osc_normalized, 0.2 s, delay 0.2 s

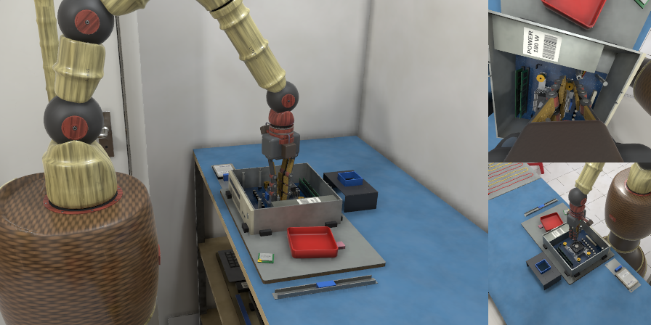R 535 60 66, 0 0 -100, -95 -32 0, 15. Camera 184 -1145 686, 19 90 -39, 98 -20 1

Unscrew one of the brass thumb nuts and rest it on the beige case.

[0.000, -0.002, 0.023, 0.000, 0.000, 0.000, 0.86]
